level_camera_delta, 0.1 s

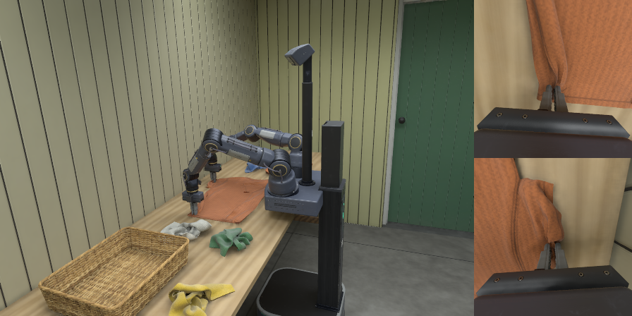R -203 797 2235, 0 100 0, -92 -1 40, 8. L -275 796 1726, 0 100 0, 92 0 -40, 5. Base. Camera 1612, -1 28 96, 100 5 0

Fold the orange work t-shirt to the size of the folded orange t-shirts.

R502504499500500499501 L500503500500500500502
